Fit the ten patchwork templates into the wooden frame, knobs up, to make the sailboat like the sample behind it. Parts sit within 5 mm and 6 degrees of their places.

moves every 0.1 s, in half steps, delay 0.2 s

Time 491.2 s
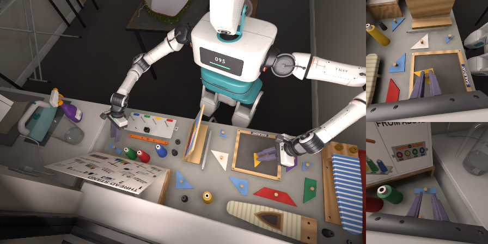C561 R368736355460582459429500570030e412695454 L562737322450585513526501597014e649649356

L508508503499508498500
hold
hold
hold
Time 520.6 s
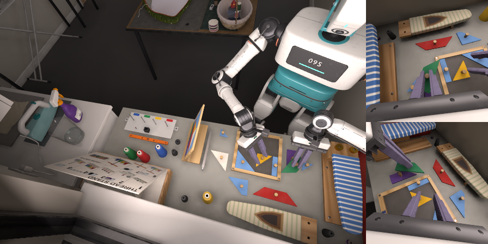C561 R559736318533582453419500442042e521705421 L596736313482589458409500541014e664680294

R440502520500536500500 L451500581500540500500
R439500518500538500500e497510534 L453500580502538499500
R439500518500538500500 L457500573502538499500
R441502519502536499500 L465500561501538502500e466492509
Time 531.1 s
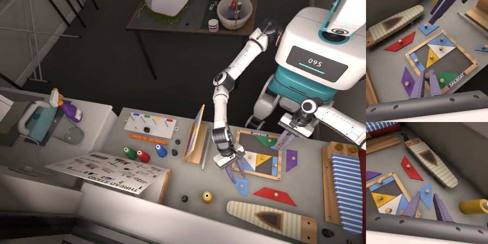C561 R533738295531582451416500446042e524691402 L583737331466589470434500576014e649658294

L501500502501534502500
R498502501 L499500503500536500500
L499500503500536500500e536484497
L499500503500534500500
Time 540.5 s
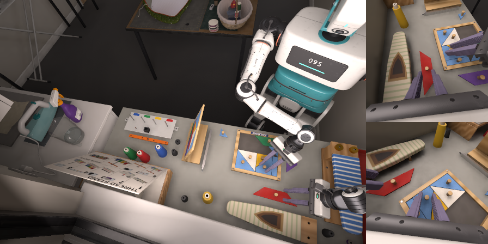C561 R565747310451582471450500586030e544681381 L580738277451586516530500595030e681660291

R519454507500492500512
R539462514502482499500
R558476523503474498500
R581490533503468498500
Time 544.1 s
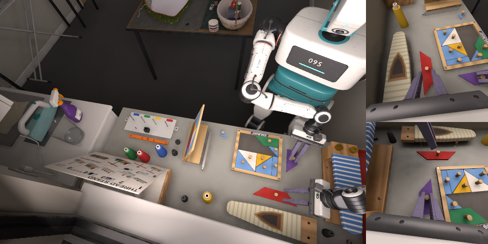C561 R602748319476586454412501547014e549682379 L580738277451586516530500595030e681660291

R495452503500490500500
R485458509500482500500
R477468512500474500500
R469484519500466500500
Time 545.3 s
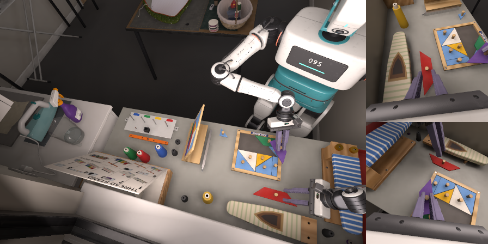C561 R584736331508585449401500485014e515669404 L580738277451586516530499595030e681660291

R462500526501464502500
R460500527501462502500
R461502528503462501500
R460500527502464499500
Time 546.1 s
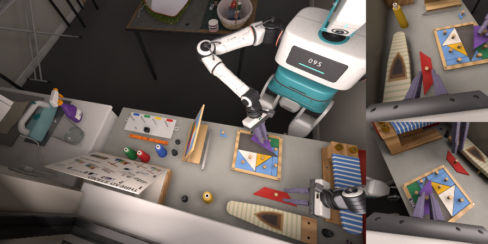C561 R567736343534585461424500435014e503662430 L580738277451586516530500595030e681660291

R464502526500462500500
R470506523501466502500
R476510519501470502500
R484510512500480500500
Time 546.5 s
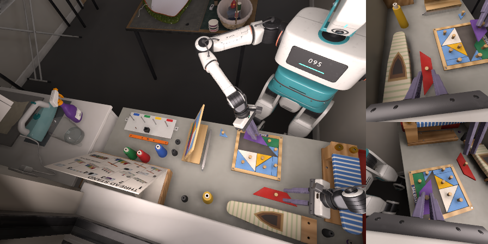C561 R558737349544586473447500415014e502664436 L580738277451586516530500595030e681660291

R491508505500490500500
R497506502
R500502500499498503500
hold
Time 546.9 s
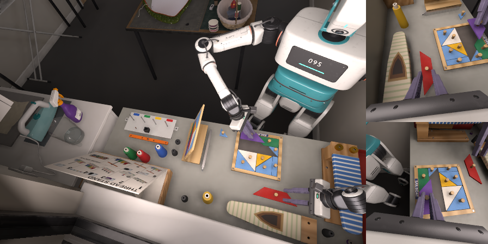C561 R557739350546586476454500411014e502665436 L580738277451586516530500595030e681660291

R500500500500500500500
hold
R500502500 L498502501
R500506500 L493504504
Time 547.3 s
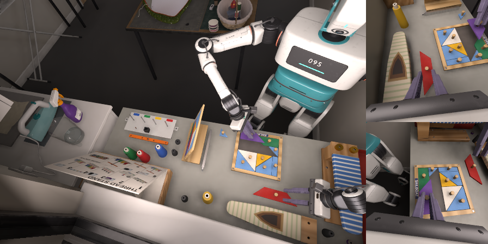C561 R557739350546586476454500411014e502665436 L580738277451586516530500595030e681660291

R500514500500502500500 L489510505
R500522500e501502497 L481516504
R501528502 L480518505
R500526500 L480520505
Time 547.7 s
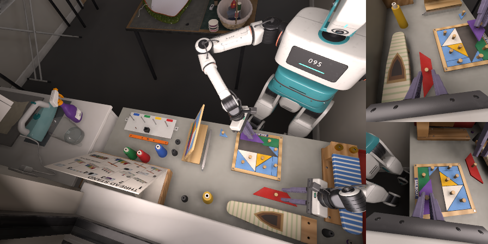C561 R557742350545586476453500412014e502666435 L577741278451586516530499595030e678661291

R500522500 L483522506
R500516500 L484522505
R500510500 L488522503
R501506502 L492520502
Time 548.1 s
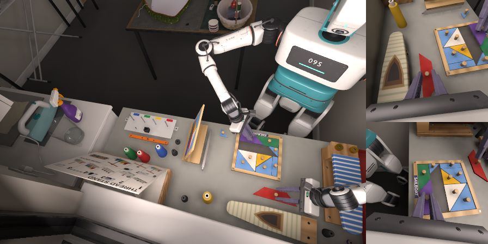C561 R557747350545586476453500412014e502668435 L573745279451586516530499595030e674663291

L494516501
R499502503 L496510500
L497506499
L498504501
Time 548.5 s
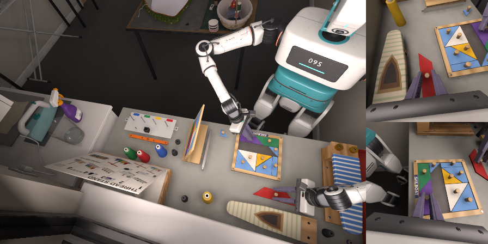C561 R557748351545586476453500412014e502668435 L572749279451586516530499595030e672665291

hold
hold
R500500500500502500516 L500500500500500500477
hold
R500500500500500500500
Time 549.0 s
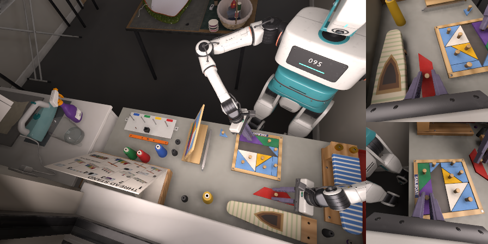C561 R557748351545586476453500412014e502668435 L571749279451586516530500595030e672666291

hold
hold
hold
hold
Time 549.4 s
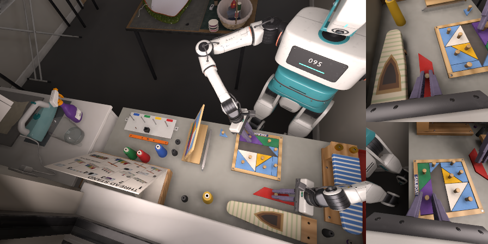C561 R557748351545586476453500412030e502668435 L571749279451586516530500595014e672666291

hold
R500488500 L500488500
R500474500 L500472500
R497460502500504500500 L500458507
R491456505500510500500 L499450517
R482462509500518500500 L494456536e508466498
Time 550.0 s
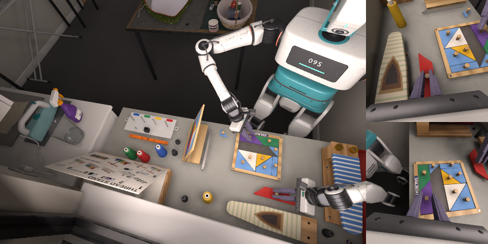C561 R556741351545586474451500413030e502666436 L571742280451586516530500595014e673663291

R473474514500528500500 L490468553e500470500
R462488518500534500500 L486484574
R455498523500536500500 L486496588
R452500525500538500500 L484500594500498500500
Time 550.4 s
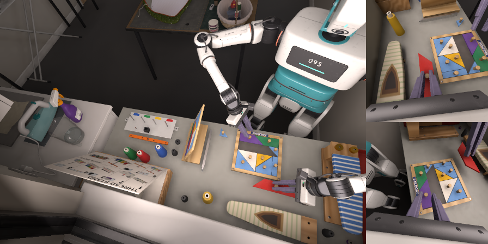C561 R551736354539586467435500424030e501662446 L570736291451586516530500595014e674657291

R450500526500538500500 L484500596
R449500524500536500500e506490552 L484500596
R449500524500536500500 L483498595
R451500523500538500500 L486500593
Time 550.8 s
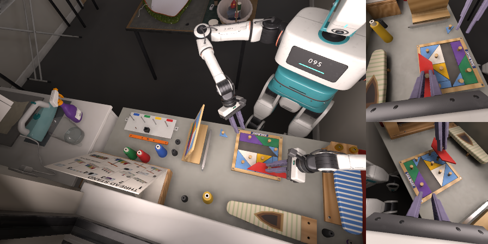C561 R538736360526586456414500448030e502661459 L565736315451586515529500596014e669653291

R452502525502538499500 L487502590
R450500526500538500500 L487504576503498501500
R452500525500536500500 L490508557
R460504519500534500500 L494510536500498500500e474502504
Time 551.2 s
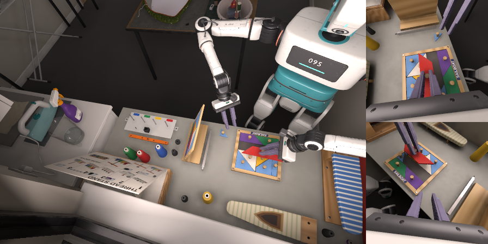C561 R528736365514586450404500472030e504661470 L563737331451586515529500596014e660652292

R469508514500530500500 L497508518
R481508511500522500500 L498504508
R488506507500512500500 L501502502
hold
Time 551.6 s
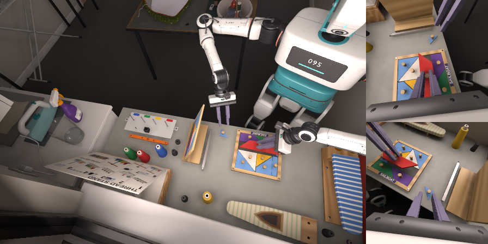C561 R521737368503585448400500494030e506662475 L562738337450586514528500596014e656653292

hold
hold
R500506493 L499508498
R500510484e492496479 L497514499
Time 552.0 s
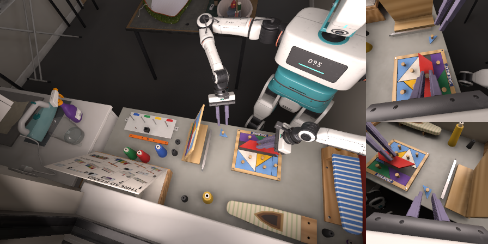C561 R521738369502585448400500496030e506662475 L562739337450586515528500596014e656653292

R501516478 L497522499500498500500
R500518477 L499526498
R501522478 L500526500
R502520480 L500520500
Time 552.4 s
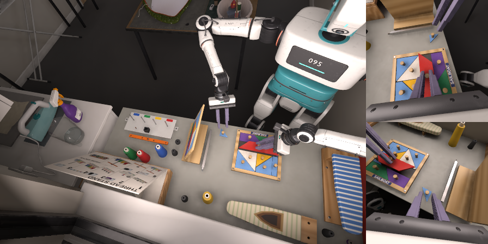C561 R521741364502586448400500496030e504662470 L562743336451586514527500596014e655656292

R500522484 L500516500
R501522486 L500510500
R500520488 L502506499
R500514493
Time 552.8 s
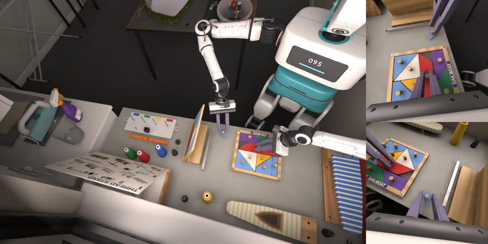C561 R521746360502586448400500495030e503664465 L562747336450586514527500596014e654658292

R500510496 L502502499
R499508498
hold
hold
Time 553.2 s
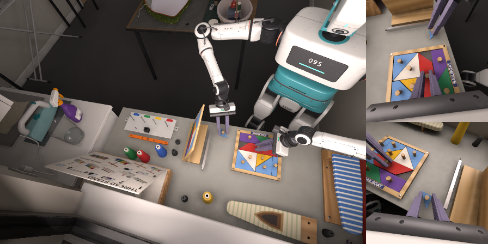C561 R521749359502586448400500495030e503665463 L562747336450586514527500596014e654659292

R500498500500502500477 L500500500500500500516
hold
hold
hold
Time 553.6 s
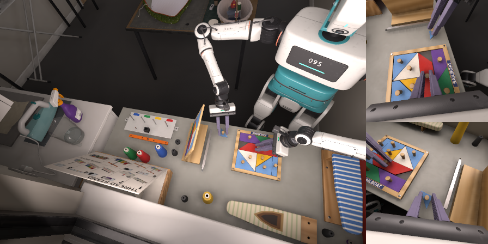C561 R521749359502586448400500496030e503665463 L562747336450586514527500596014e654659292

hold
hold
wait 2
R500488500 L500488500
R500474500 L501474497
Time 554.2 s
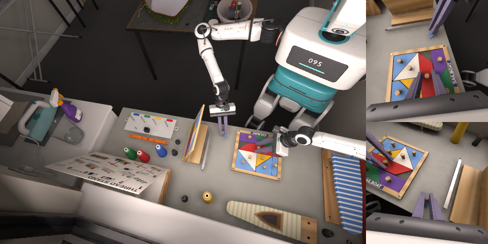C561 R521749359502586448400500496014e503665463 L562747336450586514527500596030e654659292

R502460499500502500500 L499458491500496500500
R503452498500508500500 L500448481500490500512e518464499
R508456493502518499500e498480489 L501448462501480502500e525466499
R511468491502526499500e495486480 L500452442501472502500
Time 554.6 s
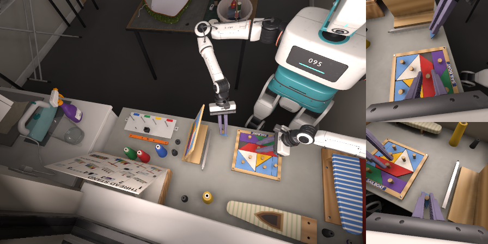C561 R521741359501585448400500499014e503663464 L562739334450586512523500597030e657653292

R513484487501532502500e494500466 L501456420499466503500
R516498488501536502500e493506453 L501460406499464503500
R518500484500536500500 L500460400499462503500
R518500484500536500500 L501460397499462503500
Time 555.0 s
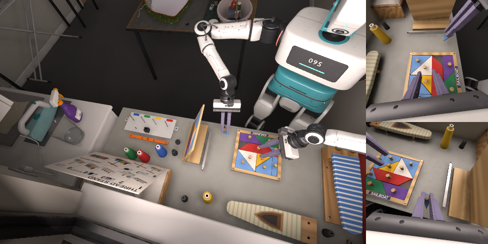C561 R524736357490586450402500519014e502662457 L562730320447585501503500600042e665648292

R517500485500536500500 L501460397498462501500
R517500485500536500500 L501460397498462501500
R518500484498536501500 L501460397499462503500e507480503
R519500486498536501500 L501458397499462503500
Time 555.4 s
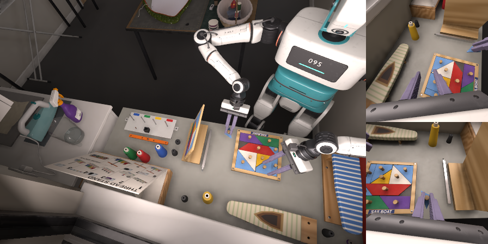C561 R527736354477586454411500545014e501665443 L562721298447584486474500596042e669646292

R518500487500536500500 L502460398498462501500
R518500487500536500500 L501460401497464502500
R518502487500536500500 L501464413497464502500
R519500486500536500500e521508434 L503472428498466501500
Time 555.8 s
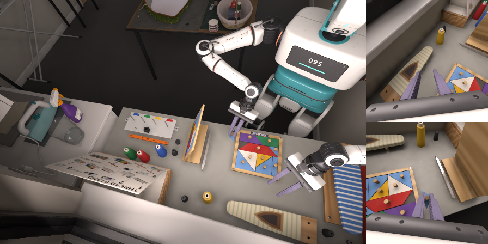C561 R532736350465586462426500568014e504668427 L563712275453583471447499585042e668643292

R519500486500536500500 L501480452498476501500
R518500487500536500500 L501488471498486501500
R518500487500536500500 L501494486498492501500
R521500488500534500500e531498444
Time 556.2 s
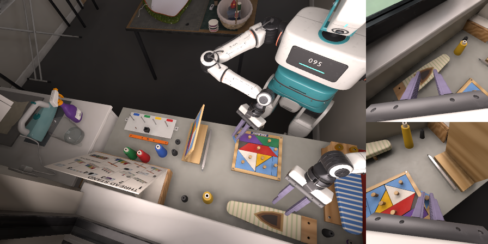C561 R536736347455586475451500587014e510671413 L563706261459582460430500571042e665641293

R521500488500534500500e533482443
R518500487500536500500e532478448
R515506491499532498500e531480455
R512510493499526498500e528484465
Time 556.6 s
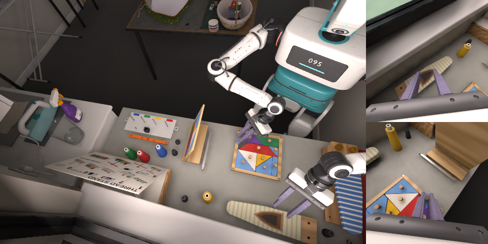C561 R540736345450586486473500596014e517669400 L563706260460582459429500570042e664641293

R507508496500518500500e519490477
R503508498500510500500e511490487
R502506499
hold
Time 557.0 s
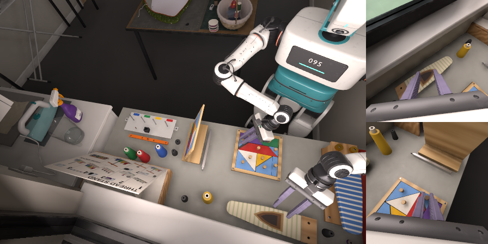C561 R542738343448586496491500600014e522666395 L563706260460582459429500570042e664641293

hold
R500506500500502500500
R500514500
R500522500
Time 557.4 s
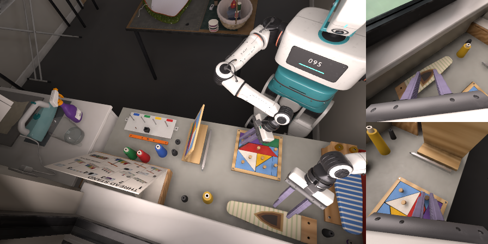C561 R542740343449586496492500600014e522666394 L563706260460582459429500570042e664641293

R500528500
R500528500
R500522500
R500514500500502500500
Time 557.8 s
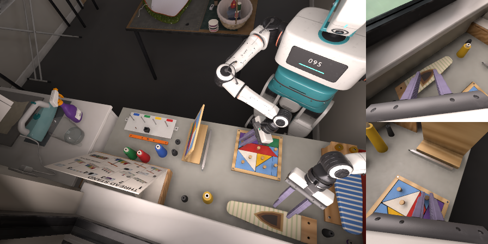C561 R542745343448586496492500600014e522669394 L563706260460582459429500570042e665641293

R500510500
R500506500
R500504500
hold
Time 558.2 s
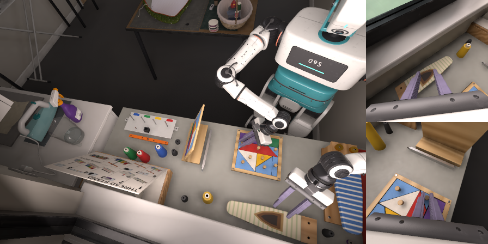C561 R542747343448586497493500600014e523671394 L563706260460582459429500570042e665641293

R501502502500500500516
hold
hold
hold
hold
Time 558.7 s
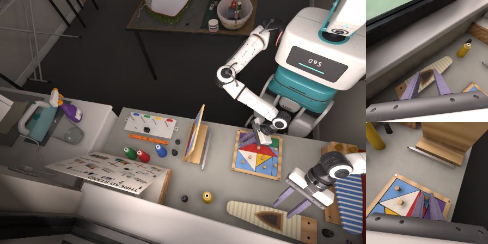C561 R542747343448586497493500600030e523671394 L563706260460582459429500570042e665641293

hold
R499488498
R500474500500498500500
R505458501500496500500
R510450501500492500530
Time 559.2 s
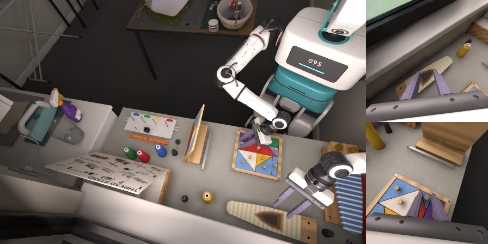C561 R542745343448586496493500600030e522669394 L563706260460582459429500570042e665641293

R518452503500482500500e494456501
R530460507500474500500e498442497
R543466509500468500500
R551472511500464500500
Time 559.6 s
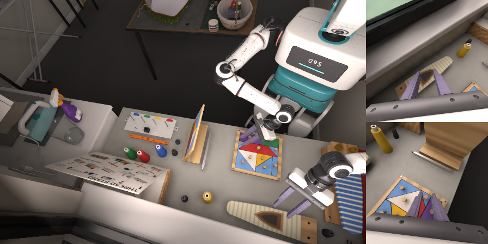C561 R545735344449586491483500599040e521660394 L563706260460582459429500570042e664641293

R554474512502464499500
R554472512502466499500
R556472511500466500500
R556474511500464500500
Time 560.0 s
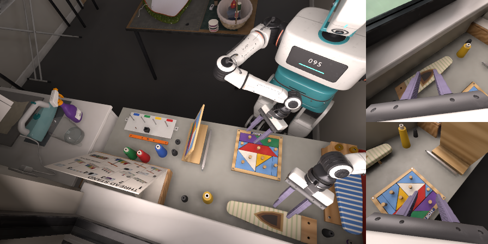C561 R557729346453586478457500590060e522655394 L563706260460582459429500570042e664641293

R556474511500464500500
R554472512500464500500
R547476511502466499500
R537482508502470499500
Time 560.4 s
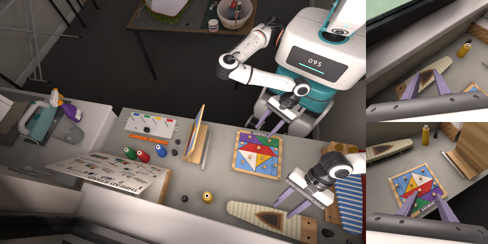C561 R569723349461585465434500575060e524651392 L563706260460582459429500570042e664641293

R526488505500478500500
R515492502500486500500
R507496500
R503500501500498500500
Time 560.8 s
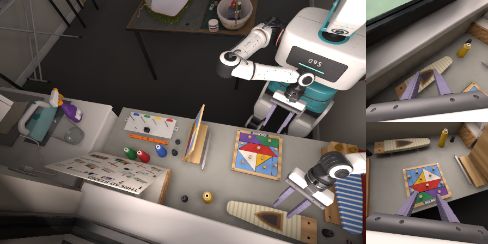C561 R577719351469586459420500560060e525649392 L563706260460582459429500570042e664641293

hold
hold
hold
hold
